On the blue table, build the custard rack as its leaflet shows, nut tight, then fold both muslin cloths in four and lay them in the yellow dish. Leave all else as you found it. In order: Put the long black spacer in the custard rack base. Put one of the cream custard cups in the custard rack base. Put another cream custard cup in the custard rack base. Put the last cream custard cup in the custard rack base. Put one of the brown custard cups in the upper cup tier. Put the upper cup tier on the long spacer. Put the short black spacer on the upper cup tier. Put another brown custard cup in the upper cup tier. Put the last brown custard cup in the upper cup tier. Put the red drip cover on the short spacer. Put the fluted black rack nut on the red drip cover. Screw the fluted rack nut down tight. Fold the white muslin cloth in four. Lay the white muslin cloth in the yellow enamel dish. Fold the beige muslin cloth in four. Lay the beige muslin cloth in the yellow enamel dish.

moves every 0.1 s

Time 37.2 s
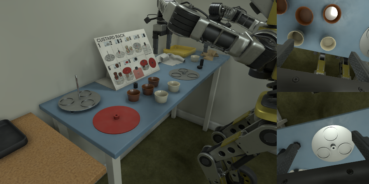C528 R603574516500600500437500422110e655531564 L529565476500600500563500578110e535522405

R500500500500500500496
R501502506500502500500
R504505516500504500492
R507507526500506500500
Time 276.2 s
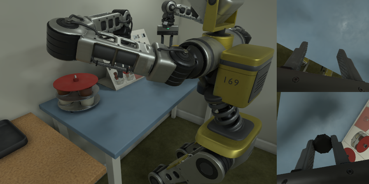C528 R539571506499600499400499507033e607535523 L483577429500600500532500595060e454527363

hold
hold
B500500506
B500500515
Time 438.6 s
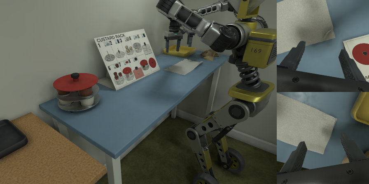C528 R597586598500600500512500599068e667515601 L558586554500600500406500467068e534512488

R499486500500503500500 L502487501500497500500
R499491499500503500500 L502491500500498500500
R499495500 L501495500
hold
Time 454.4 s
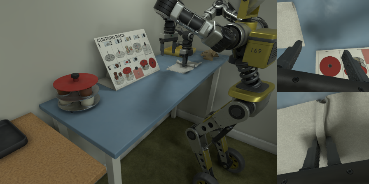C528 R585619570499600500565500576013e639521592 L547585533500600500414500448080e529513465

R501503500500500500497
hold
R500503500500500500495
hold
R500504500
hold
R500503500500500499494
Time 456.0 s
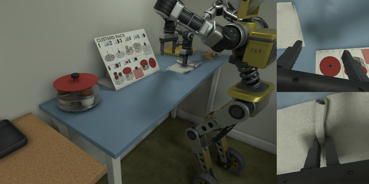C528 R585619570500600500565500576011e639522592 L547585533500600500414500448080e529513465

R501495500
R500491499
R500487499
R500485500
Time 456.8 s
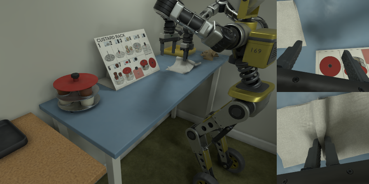C528 R585607570500600500565501576010e643516592 L547585533500600500414500448080e529513465

R500486501
R500485500
R500485500
R500486501
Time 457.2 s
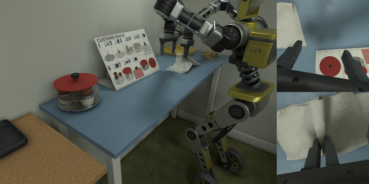C528 R585601570500600500565500576010e646513592 L547586533500600500414501448080e529513465

R500486501
R499485501
R499485502
R500486502
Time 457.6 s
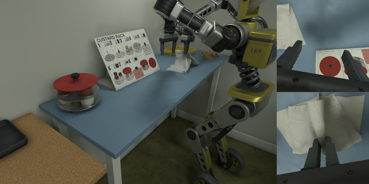C528 R585594571500600500565501576010e648511592 L547586533500600500414501448080e529513465

R499486502
R499485502
R499485502
R500486502501499499500
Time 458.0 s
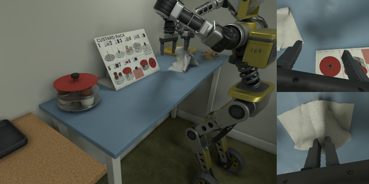C528 R585588571500600500565500576010e650509591 L547586533500600500414500448080e529513465

R500486502
R499486502500500500500
R499486503
R499486503
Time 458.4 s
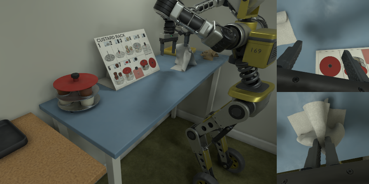C528 R584582573500600500564500577010e651507591 L547586533500600500414500448080e529513465

R499486502
R499487502e503493496
R500489502
R500492501
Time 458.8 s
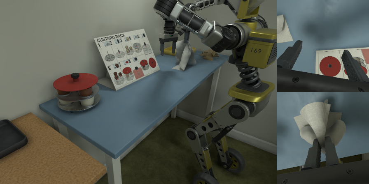C528 R584576573500600500564500577010e652505589 L547586533500600500414500448080e529513465

R499494501
R500497501
hold
hold
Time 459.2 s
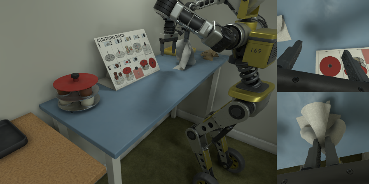C528 R584575574500600500564500576010e653504589 L547586533500600500414500448080e529513465

hold
hold
hold
hold
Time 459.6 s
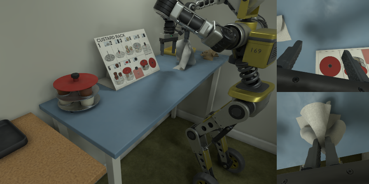C528 R584575574500600500564500576010e653504589 L547586533500600500414500448080e529513465

hold
hold
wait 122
R499494500 L500499500502501499500
R499488501 L500498501504503499503
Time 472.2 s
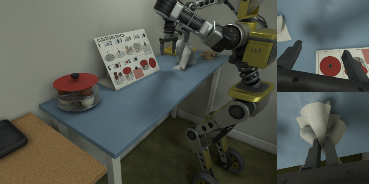C528 R584574574500600500564500576010e653504589 L547585533501600501414502449080e528513465

R500483501 L501497501506505498500
R500480502 L501496501508506498500
R499478502 L501496501508506498500
R500478501 L501496502508506497503
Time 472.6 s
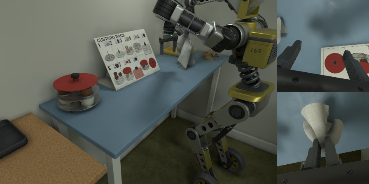C528 R584566574500600500564500576010e654502588 L547584534504599512410509457083e527516458

R500478501 L501497502508506497500
R499478502 L501497501508505497500
R499479502 L501496501507505498500
R500480502 L501496501507506498504
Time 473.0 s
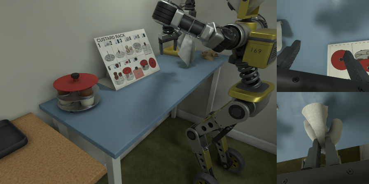C528 R584556575500600500564500576010e655499586 L547582534510597523408518466086e526520452

R500483502500498500500 L501496501508506497500
R499487503500495500500 L501496501508506497500
R499492502500492500500 L501495501508506497500
R500497502500490500500 L502496501508506497504
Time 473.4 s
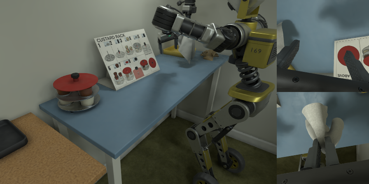C528 R584550576500600500559500581010e655499585 L548580535517593533406525478090e525524446

R500498501500490500500 L502496501508506498500
R500498501500489500500 L501495501507505498500
R500499502500489500500 L501495501508505497500
R500499502500489500500 L502496501508506497503
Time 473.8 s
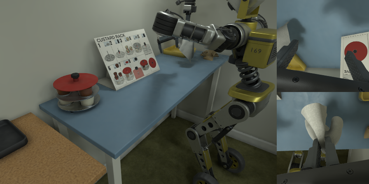C528 R584549577500600500545500589010e655500586 L548578535524588542405531489094e525529441

R500498501500489500500e500499499 L502496501508506498500
R500498501500489500500 L502496502508506498500
R499498501500489500495 L502496501507506497500
R499498502500490500500 L502496501507506497503
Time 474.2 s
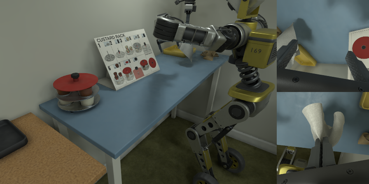C528 R584548577500600500529500596002e655500587 L549576536531581549406535502097e526533437

R500498502500490500500 L502495502508505498500
R500498502500489500500 L502495502509504499500
R500498502500489500500 L502496502509503499500
R500499501500489500500 L502496502510503500500
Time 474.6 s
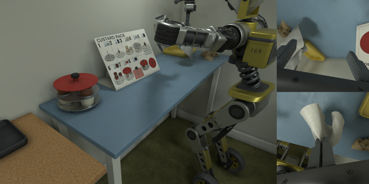C528 R583548578500600500513500599002e654501587 L550574537537573557408536513100e526537433

R500499501500489500500 L501496502510503500500
R500498502500489500500 L501495502510502500503
R500498503500489500500 L502495502510502500500
R500499502500489500500 L502496502509503500500
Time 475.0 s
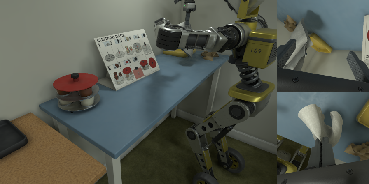C528 R583547579500600500496500600002e654503588 L551572537539564567408533522103e528540429

R499499501500489500500 L502496502509503500500
R499499501500489500500 L502496502510502500500
R500500500500489500500 L502496502510502500500
R501500501500489500500 L502495502510503500500
